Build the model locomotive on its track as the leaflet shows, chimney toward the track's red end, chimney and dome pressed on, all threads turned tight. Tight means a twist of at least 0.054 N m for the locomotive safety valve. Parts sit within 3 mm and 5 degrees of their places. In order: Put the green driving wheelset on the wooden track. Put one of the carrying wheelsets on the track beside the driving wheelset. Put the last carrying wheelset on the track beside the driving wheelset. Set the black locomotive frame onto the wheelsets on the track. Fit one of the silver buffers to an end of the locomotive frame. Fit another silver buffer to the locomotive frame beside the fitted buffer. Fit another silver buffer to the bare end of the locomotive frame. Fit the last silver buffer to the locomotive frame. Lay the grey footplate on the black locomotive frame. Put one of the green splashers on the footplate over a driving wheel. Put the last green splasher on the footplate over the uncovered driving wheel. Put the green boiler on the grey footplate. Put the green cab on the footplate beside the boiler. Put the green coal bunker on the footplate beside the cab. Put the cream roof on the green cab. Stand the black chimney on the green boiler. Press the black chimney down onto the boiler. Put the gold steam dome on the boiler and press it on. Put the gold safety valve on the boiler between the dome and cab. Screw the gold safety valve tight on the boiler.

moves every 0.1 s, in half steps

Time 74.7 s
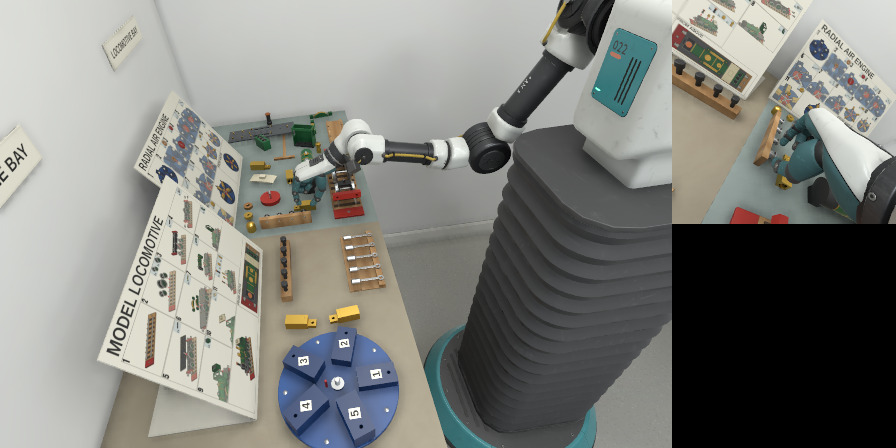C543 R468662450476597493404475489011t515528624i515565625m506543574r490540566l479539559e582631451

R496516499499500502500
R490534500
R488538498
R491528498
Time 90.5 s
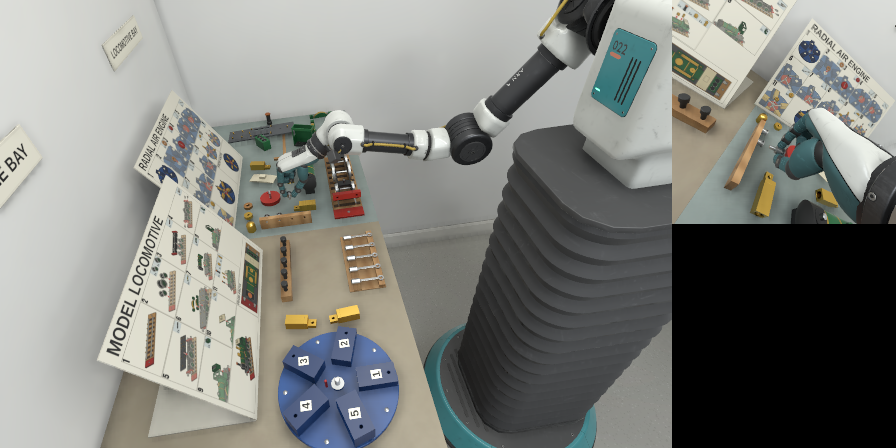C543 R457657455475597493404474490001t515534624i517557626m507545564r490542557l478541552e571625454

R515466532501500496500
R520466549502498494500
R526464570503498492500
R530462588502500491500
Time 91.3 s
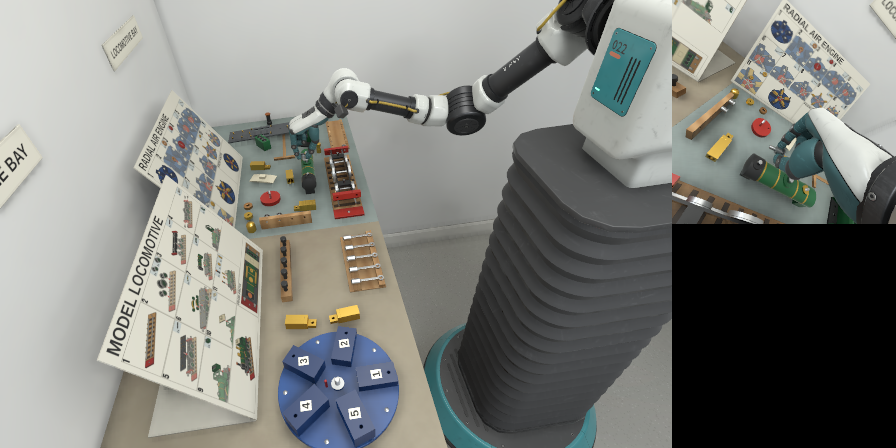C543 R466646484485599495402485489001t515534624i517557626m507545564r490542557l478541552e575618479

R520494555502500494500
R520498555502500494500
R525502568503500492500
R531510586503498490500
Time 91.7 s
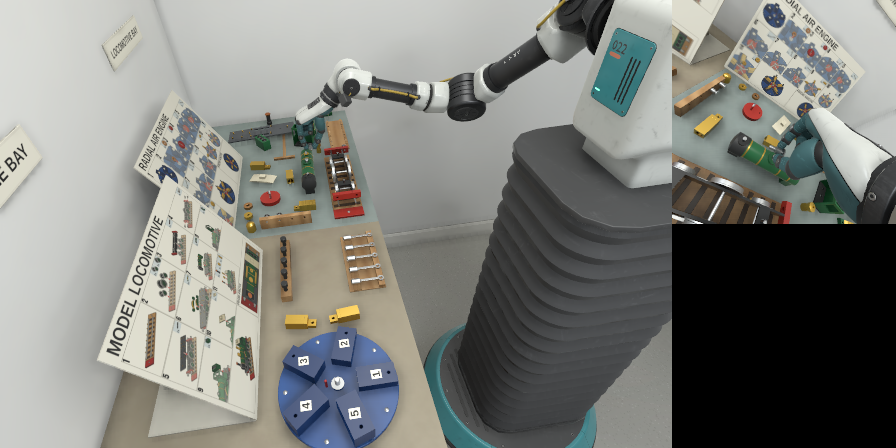C543 R471646497490599497401490488001t515534624i517557626m507545564r490542557l478541552e577614488

R535518597503498490500
R535522597503500490500t502507498
R531524583503500492500
R524524566502500494500
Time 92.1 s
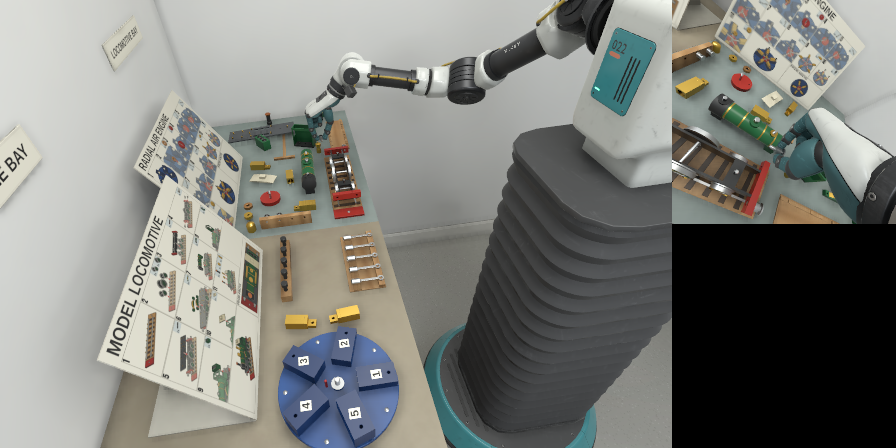C543 R477651516497600498401497488001t515534624i517557626m507545564r490542557l478541552e579607497

R518520545502500494500t502508498i501492497
R512526530t501507498i500493497
R509538520
R508546512501500498500
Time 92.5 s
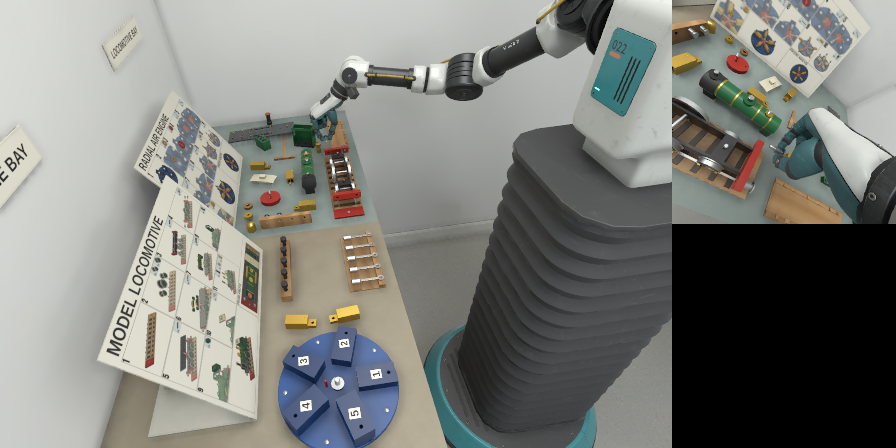C543 R480658524500600499401500487001t516534624i516556625m507545564r490542557l478541552e577606497

R505540504
R501526498
hold
R502498497
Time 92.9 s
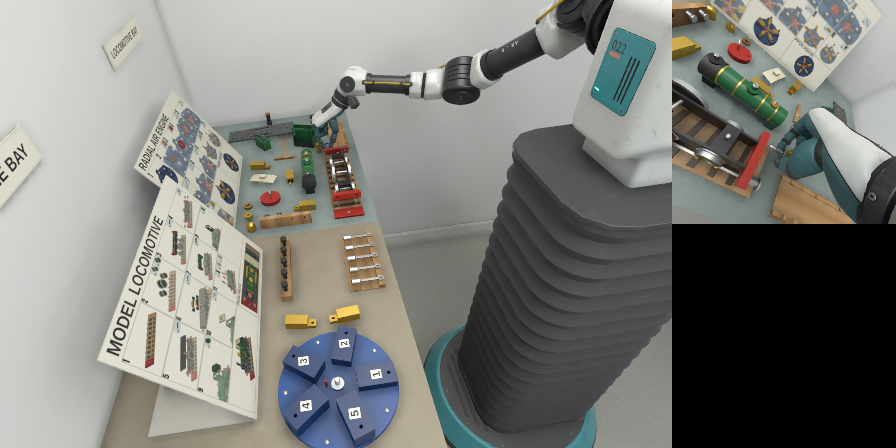C543 R480664525500600499401500487001t516534624i516556625m507545564r490542557l478541552e575607495

hold
R504496498
hold
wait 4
R502496494
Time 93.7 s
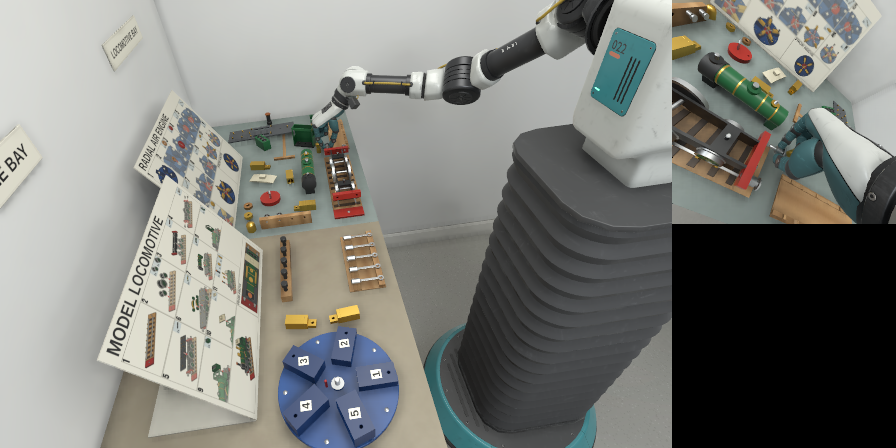C543 R480664525500600499401500487001t516534624i516556625m507545564r490542557l478541552e575607495

R503496490499502502500
R503498487
R503498487
R501496486
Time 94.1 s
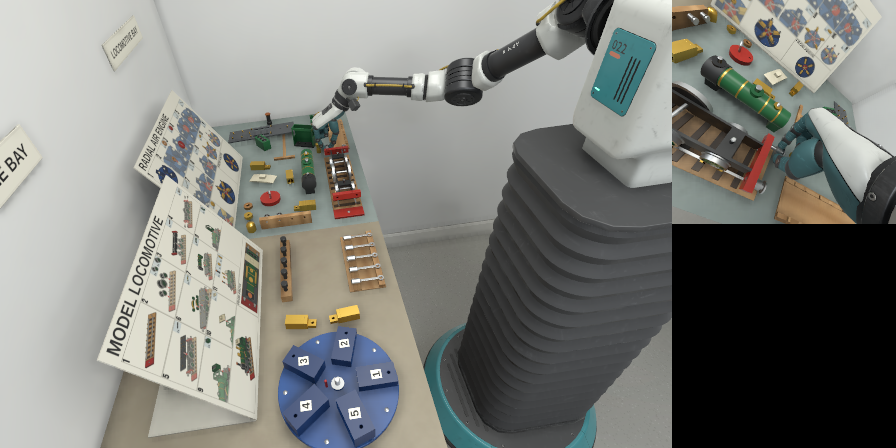C543 R480665523500600499401500488001t516534624i516556625m507545564r490542557l478541552e576608495

R504496485
R504496485
R504496488
R503494490
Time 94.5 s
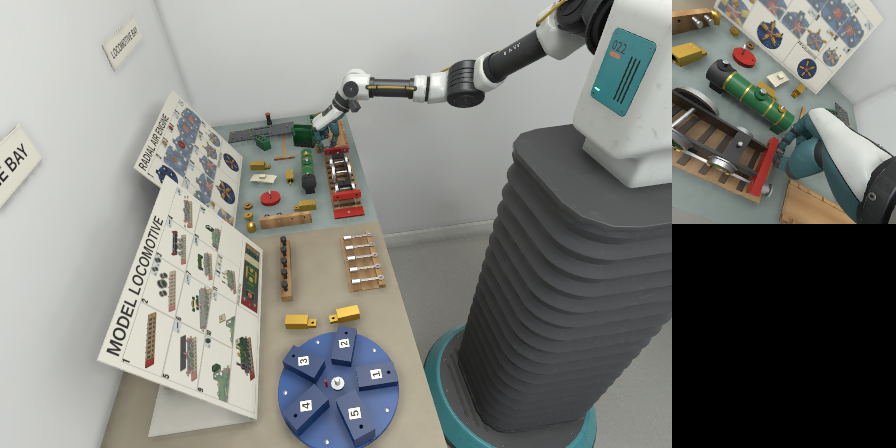C543 R480665520500600499401499488001t516534624i516557625m507545564r490542557l478541552e578609494

R503496490
hold
hold
hold
hold
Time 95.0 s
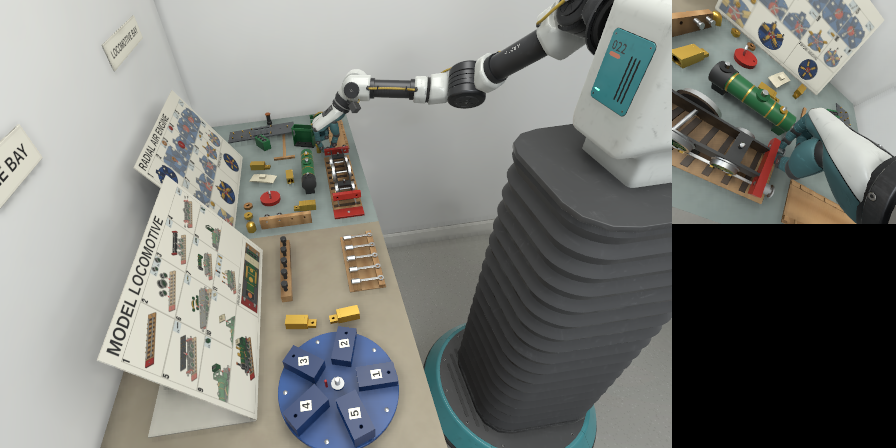C543 R480665520500600499401500488001t516534624i516557625m507545564r490542557l478541552e578609494

hold
Rt500503499i501497499
Rt500501500i500500501
Rt500498500i500502500
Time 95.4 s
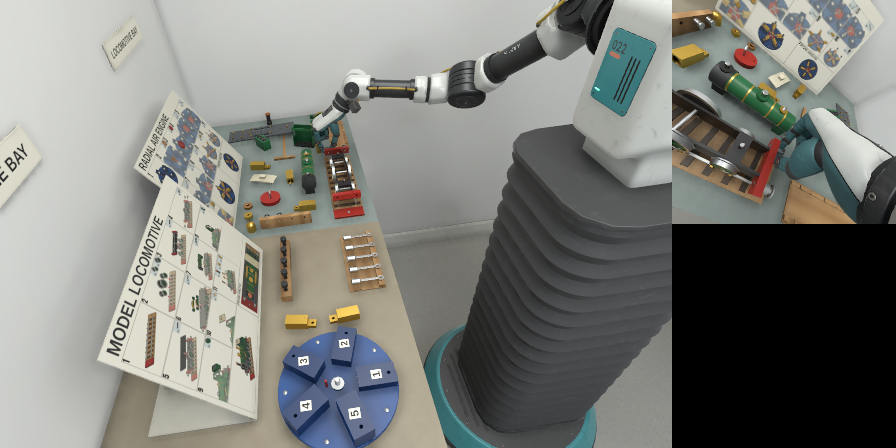C543 R480665520500600499401499488003t515533624i516558626m507545564r490542557l478541552e578609494

Rt500496500i499504500
Rt500494500i499507499m500500502r500500502l500500502
Ri499507500m500499505r500500504l501498503
Rt500498500m500499504r500499503l500499503
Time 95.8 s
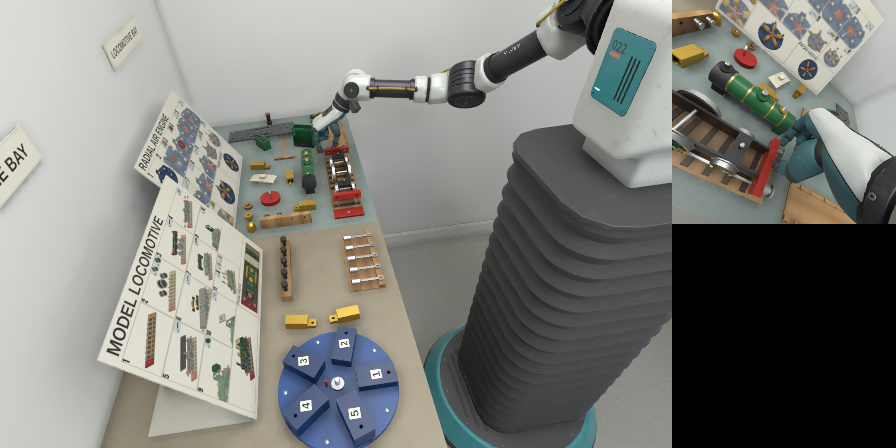C543 R480665520500600499401499488011t515528624i515564625m507544567r490542560l478540554e578609494

Rm500497505r501497504l501497504
Rm499498504r500498504
Rl501499503
R502484497m500500502r500500502
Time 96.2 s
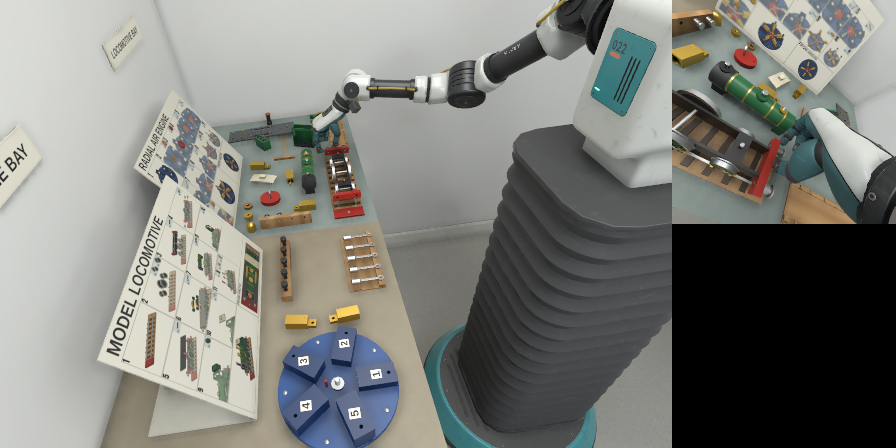C543 R480665520500600499401500488010t515528624i515566625m506541571r490540564l479538558e578609494

R504462498m500501502r500500502
R503448500l500500501
R501450498l500500501
R501454493m500501501r500501501
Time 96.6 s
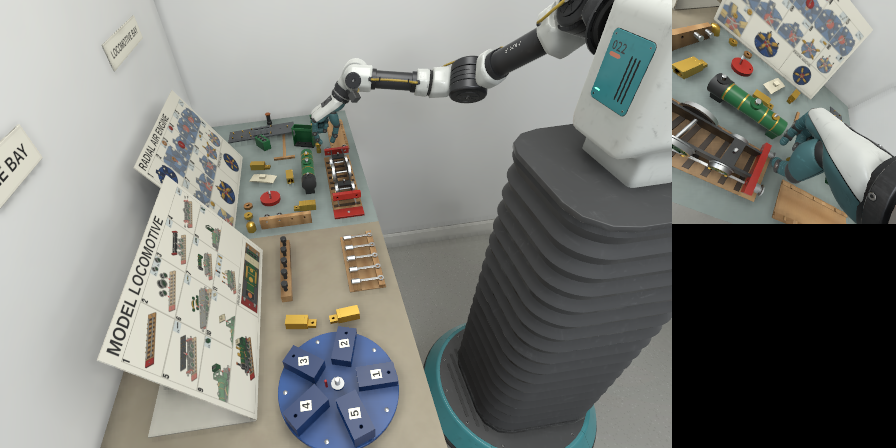C543 R480656520500600499401499488011t515528624i515566625m506542573r490540565l479539559e580607497

R498450486499502502500m500501501
R493452477500500503500
R489460466500500503500m500501501
R485472458499500504500
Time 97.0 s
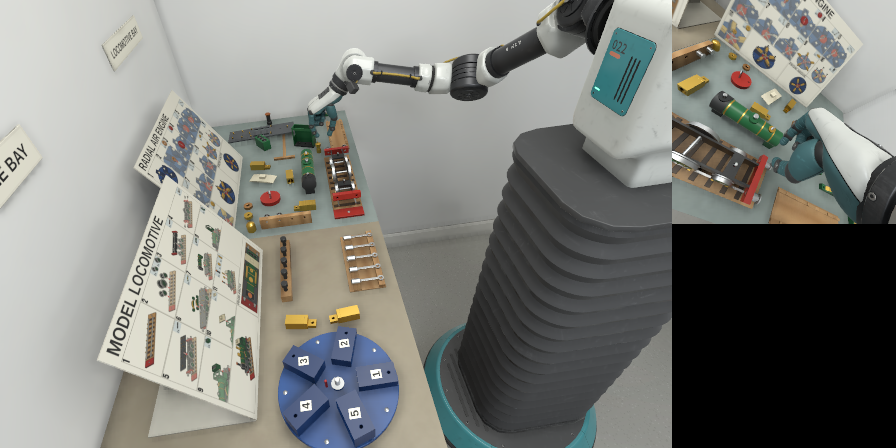C543 R479648515498600499401498489011t515528624i515566625m506543574r490540566l479539559e581606499

R485482458
R482488449498500506500
R474488430498500506500
R467488413498500509500
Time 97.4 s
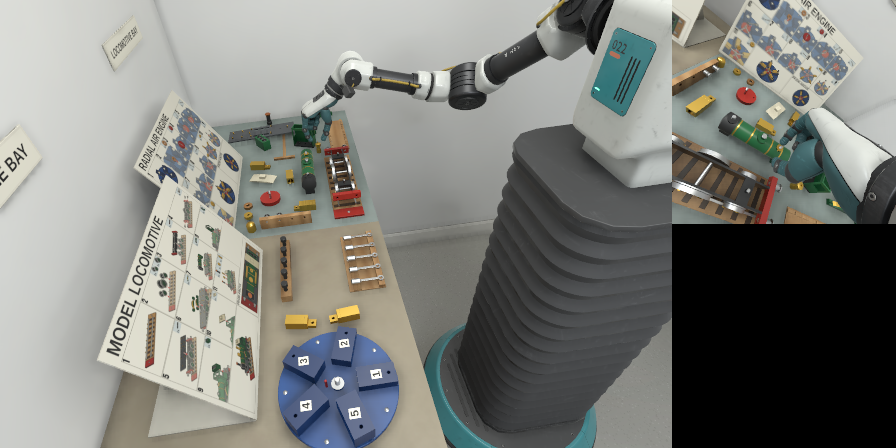C543 R474646503494600497401494489011t515528624i515566625m507544574r490540566l479539559e579610494

R462488400498500509500
R464492407498500509500
R468494421498500509500
R476496437499500507500
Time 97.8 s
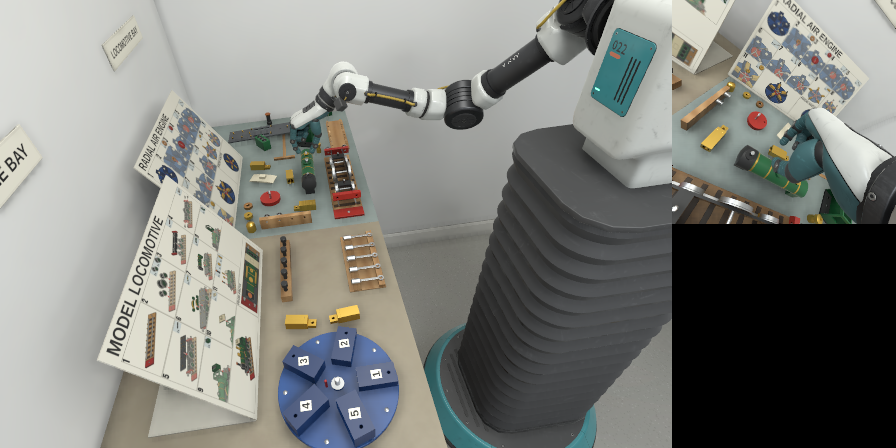C543 R466645486488599496401488489011t515528624i515566625m507544574r490540566l479539559e574616481

R482498445498500506500
R479498440498500506500
R471502424498500509500
R464508407498500509500
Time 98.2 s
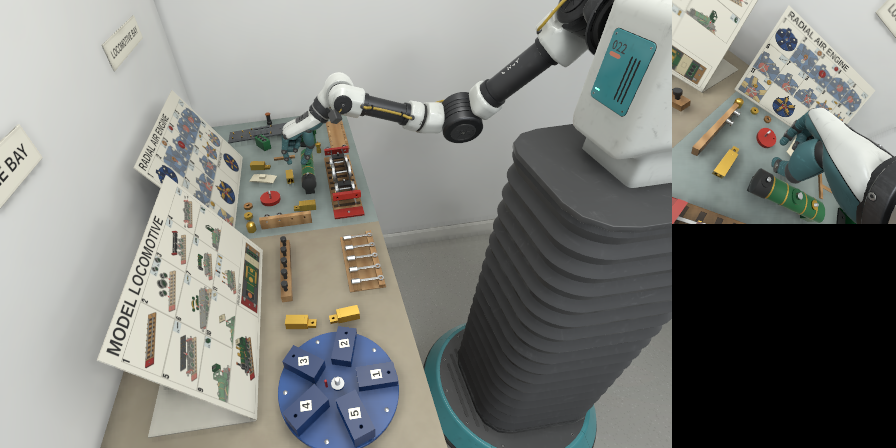C543 R461646472483598494402483489011t515528624i515566625m507544574r490540566l479539559e570620470

R463514402498500509500
R469518411498500509500
R475516432499500507500
R483516451501500506500
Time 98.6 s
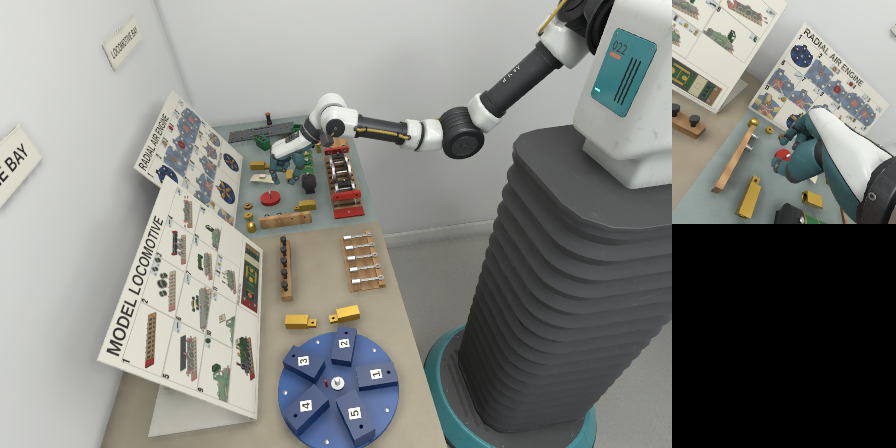C543 R454650456479597494403478490011t515528624i515566625m507544574r490540566l479539559e566621455

R486518460499500504500
R489528466499500504500
R489542466499500504500
R492550471
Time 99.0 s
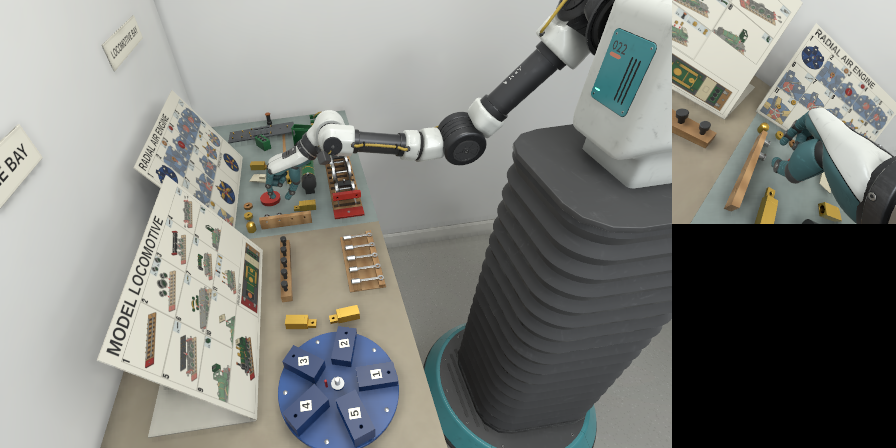C543 R451657449476597493404475490011t515528624i515566625m507544574r490540566l479539559e565621449

R497542482
R501526493
hold
hold
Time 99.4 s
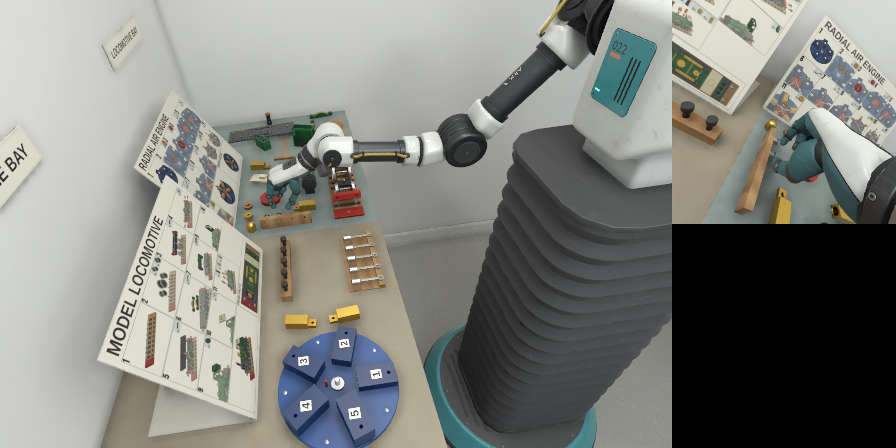C543 R451662448476597493404475490011t515528624i515566625m507544574r490540566l479539559e565621447

hold
R501496498
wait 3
R497516498499500502500
R491534498
